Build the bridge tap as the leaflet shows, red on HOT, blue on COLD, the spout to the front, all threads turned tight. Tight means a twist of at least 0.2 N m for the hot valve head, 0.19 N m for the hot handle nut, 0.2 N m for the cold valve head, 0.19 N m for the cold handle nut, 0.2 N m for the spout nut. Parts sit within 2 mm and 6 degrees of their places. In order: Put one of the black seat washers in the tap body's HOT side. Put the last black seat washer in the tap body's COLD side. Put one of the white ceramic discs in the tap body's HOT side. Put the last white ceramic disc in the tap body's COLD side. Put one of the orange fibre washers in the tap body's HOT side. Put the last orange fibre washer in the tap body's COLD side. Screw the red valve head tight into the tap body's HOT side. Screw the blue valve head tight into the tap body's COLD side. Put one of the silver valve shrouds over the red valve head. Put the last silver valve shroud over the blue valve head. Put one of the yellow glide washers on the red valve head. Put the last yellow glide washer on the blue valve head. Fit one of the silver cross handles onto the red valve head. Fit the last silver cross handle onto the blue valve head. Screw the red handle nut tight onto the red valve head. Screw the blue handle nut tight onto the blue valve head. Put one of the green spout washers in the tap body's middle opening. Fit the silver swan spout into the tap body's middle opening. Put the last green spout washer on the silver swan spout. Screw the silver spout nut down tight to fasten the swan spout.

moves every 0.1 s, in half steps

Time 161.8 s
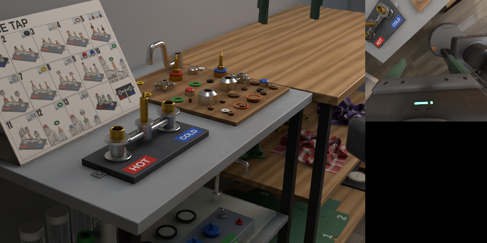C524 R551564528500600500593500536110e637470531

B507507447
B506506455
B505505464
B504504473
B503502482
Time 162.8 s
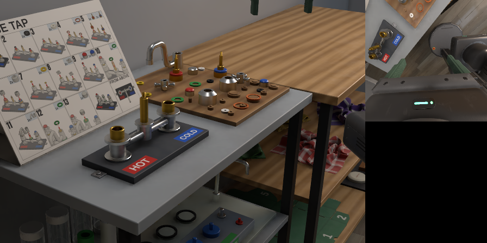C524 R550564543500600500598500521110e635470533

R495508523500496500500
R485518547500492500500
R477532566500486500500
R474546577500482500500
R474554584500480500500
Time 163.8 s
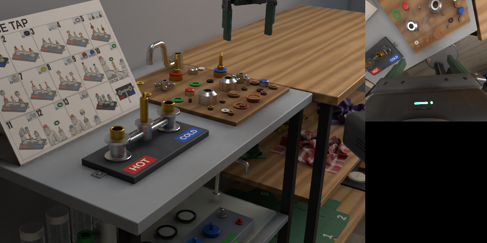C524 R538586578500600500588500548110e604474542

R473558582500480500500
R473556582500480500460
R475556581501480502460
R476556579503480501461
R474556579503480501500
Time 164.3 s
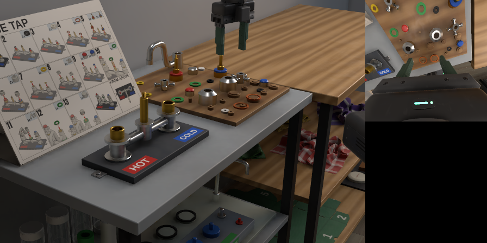C524 R530604602500600500576500566064e585483556

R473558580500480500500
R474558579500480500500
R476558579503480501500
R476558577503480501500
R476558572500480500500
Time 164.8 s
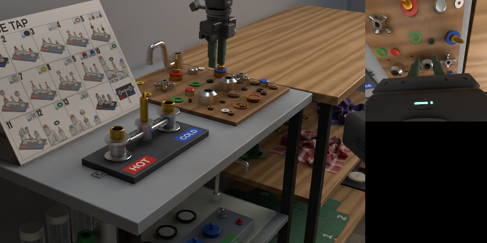C524 R523619622500600500563500578031e571498572

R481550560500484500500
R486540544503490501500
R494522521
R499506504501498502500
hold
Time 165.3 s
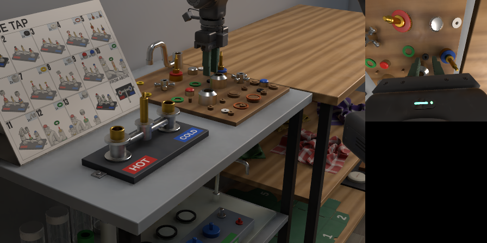C524 R519628632500600500556500583031e565507580

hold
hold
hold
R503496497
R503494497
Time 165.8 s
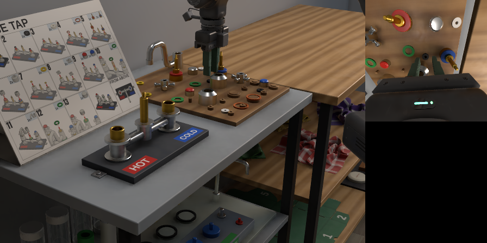C524 R519628632500600500556500583031e565507580

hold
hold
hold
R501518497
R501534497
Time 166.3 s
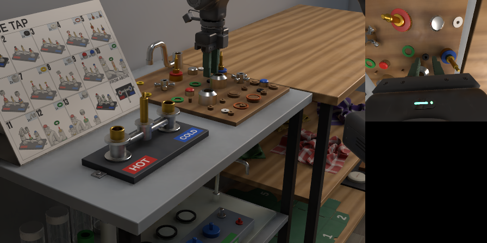C524 R519630632500600500556500583031e565508580

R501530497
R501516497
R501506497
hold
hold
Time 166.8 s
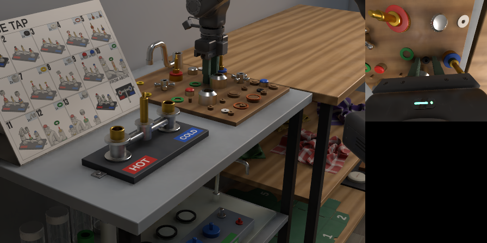C524 R519634631500600500556500583031e563510581

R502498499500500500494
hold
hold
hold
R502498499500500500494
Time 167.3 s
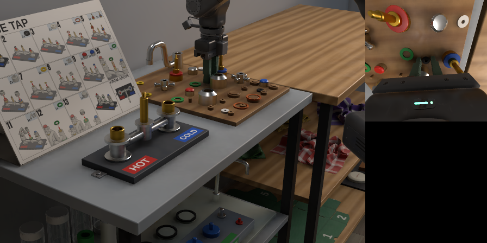C524 R519634632500600500556500583020e563510581

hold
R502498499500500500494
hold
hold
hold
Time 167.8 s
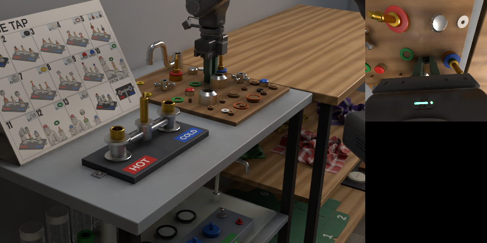C524 R519634632500600500556500583017e563511582

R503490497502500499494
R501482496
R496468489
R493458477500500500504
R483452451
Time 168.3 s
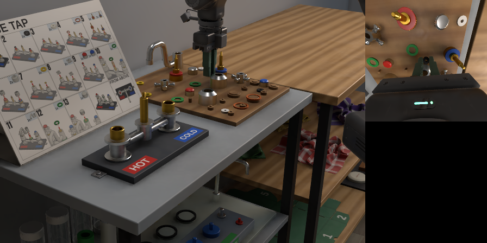C524 R518627628501600500556499583016e564507578

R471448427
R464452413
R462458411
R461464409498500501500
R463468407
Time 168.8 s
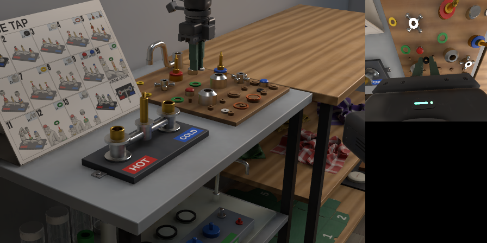C524 R507615604501600500556499583016e565499563

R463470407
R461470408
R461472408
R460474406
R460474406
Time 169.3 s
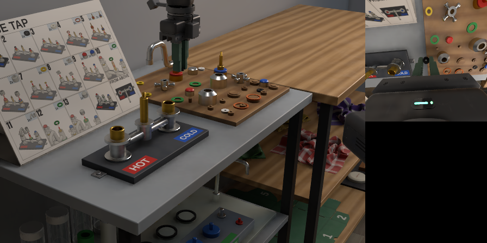C524 R496608579501600500556499583016e564495549

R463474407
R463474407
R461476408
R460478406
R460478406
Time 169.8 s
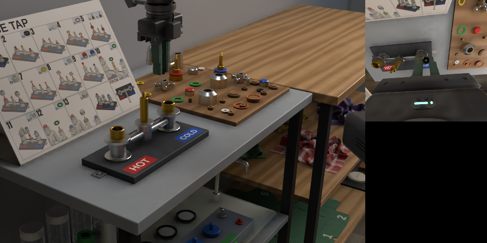C524 R485602553501600500556499583016e563495536

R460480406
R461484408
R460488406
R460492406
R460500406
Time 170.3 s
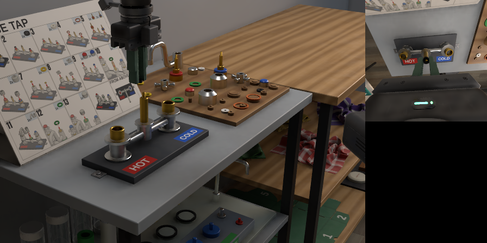C524 R474599527501600500556499583016e558500524

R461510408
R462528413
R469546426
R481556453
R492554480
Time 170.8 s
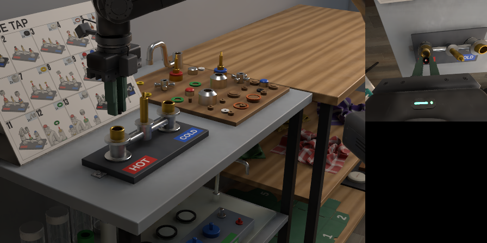C524 R465609508501600500556499583016e550511513

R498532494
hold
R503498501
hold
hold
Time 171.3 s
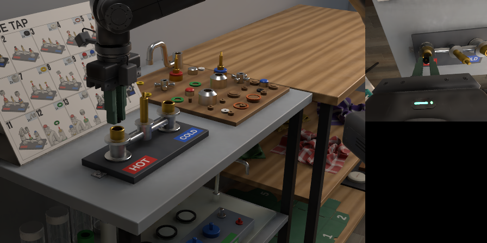C524 R465612507500600500556500583016e549513512

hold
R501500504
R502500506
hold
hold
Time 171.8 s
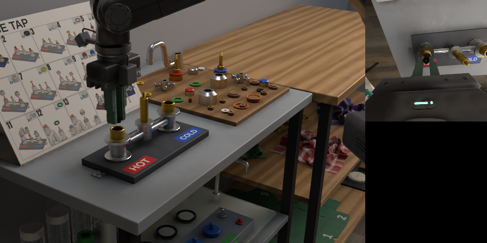C524 R465612508500600500556500583016e548513512

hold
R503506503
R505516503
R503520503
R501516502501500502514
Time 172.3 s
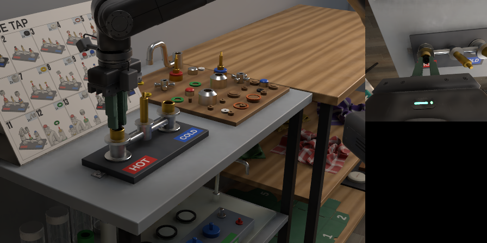C524 R465616508500600500556500583016e548514512

R503510501
hold
hold
hold
hold
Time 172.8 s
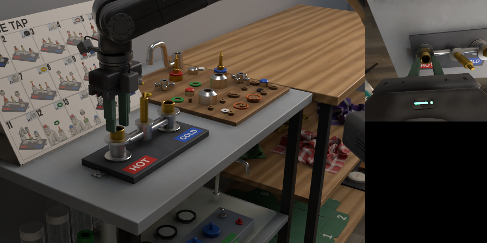C524 R466617509500600500556500583029e548514512

hold
hold
R503474501500502500500
R506446506
R520424525500504500500
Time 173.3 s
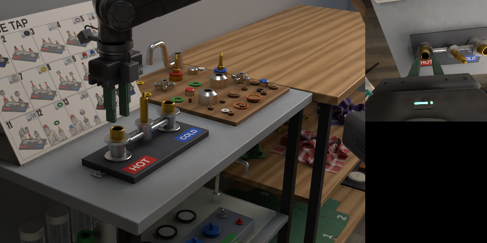C524 R466609509500600500557500582030e550511513

R536422543500508500500
R553436561500510500500
R562460573500512500500
R567480580500512500500
R569494581500512500500
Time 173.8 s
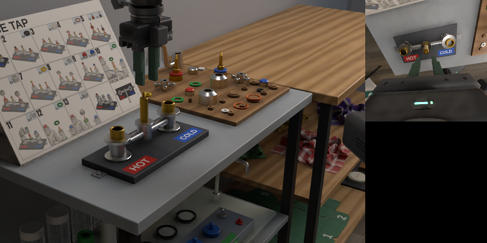C524 R482597528499600500565500576030e563496522

R569504581499510498500
R569512581499510498500
R569518581500512500500
R569520579500512500500
R569522579502510499500
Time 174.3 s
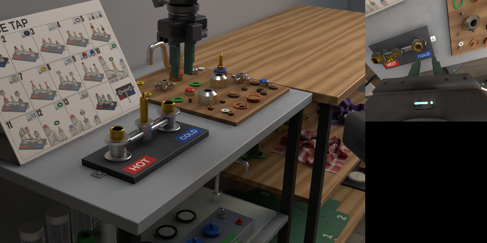C524 R500602549500600500573500569030e572488532

R566526578502510499500
R566526578500512500500
R568526577500512500500
R568526577500512500500
R566528578502510499500
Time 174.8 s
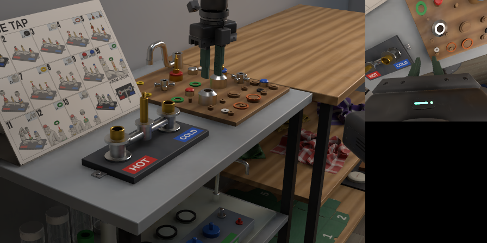C524 R518609571500600499580501560030e577485542

R566528578502510499500
R568528577500512500500
R568528577500512500500
R568528577502512499500
R566528578502512499500
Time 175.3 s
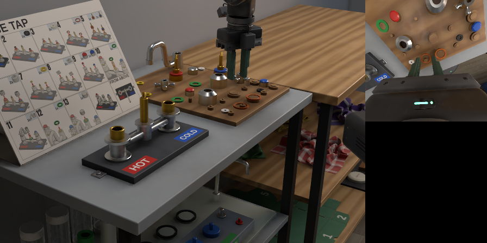C524 R536617592500600500586500551030e580486554

R568528577500510500500
R567530575500510500500
R564532572502510499500
R553530561502508499500
R541526544
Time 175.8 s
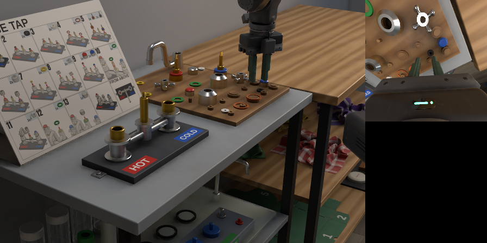C524 R552626611500600500590500544030e581489569

R522514524502502499500
hold
hold
hold
hold
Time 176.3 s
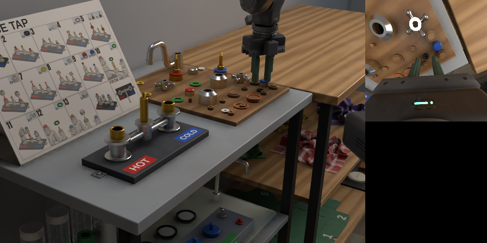C524 R553627613500600500590500544030e581491572

hold
R501498497
hold
R503498497
hold
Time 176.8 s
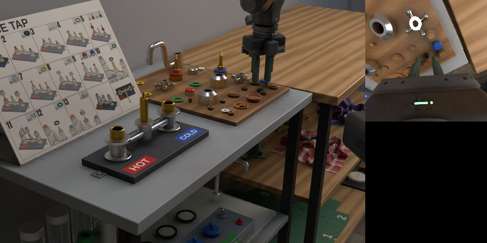C524 R553627613500600500590500544030e581490571

hold
hold
R502518499
R500534500
R500532500
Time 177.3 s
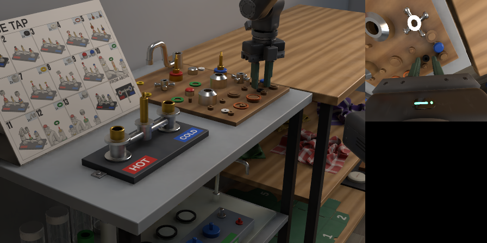C524 R553632613500600500590500544030e579493573

R502518499
hold
hold
R501500497500500500494
hold
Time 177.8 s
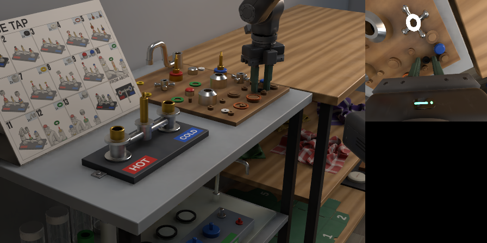C524 R553634613500600500590500544030e577494574

hold
hold
R502498499500500500494
R502498499500500500494
R502498499500500500494
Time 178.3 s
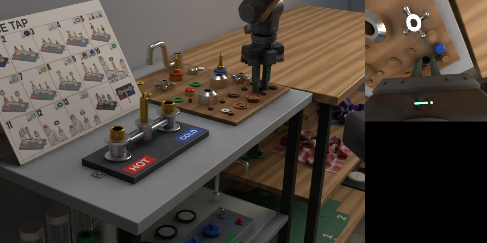C524 R553634613500600500590500544019e577494574

hold
hold
R504498499501500502494
hold
R502498499500500500504
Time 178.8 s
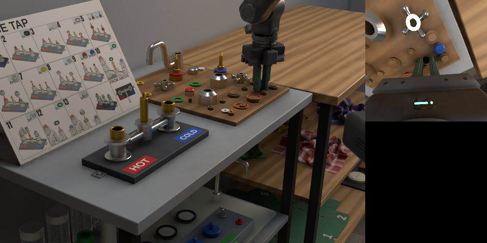C524 R553634613500600500590500544016e578494574

hold
hold
R502492499
R501482497500500500504
R500468494500498500500
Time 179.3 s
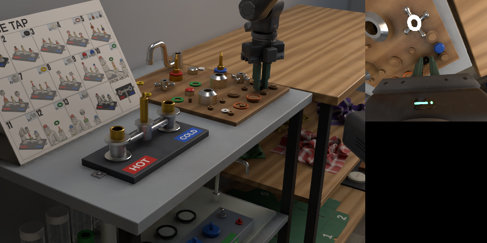C524 R553631613500600500590500544015e578493574

R492456488500494500500
R476444470500490500500
R455440451500486500500
R442448436500484500500
R438462429498484501500
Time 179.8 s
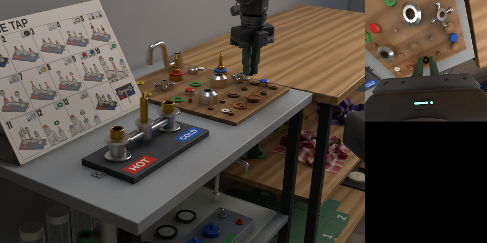C524 R542617601501600501584499554015e582486562

R436474428498484501500
R433480427499484503500
R433486425501484502500
R433488425500484500500
R431490425498484501500
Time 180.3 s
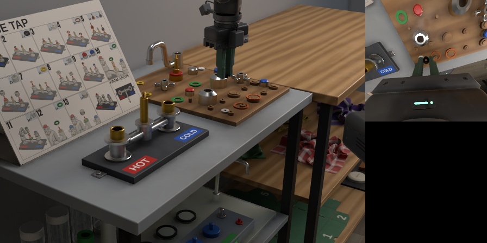C524 R524613581501600500575499566015e578486550

R433492425498484501500
R433494425498484501500
R433494425500484500500
R433494425501484502500
R433496425499484503500
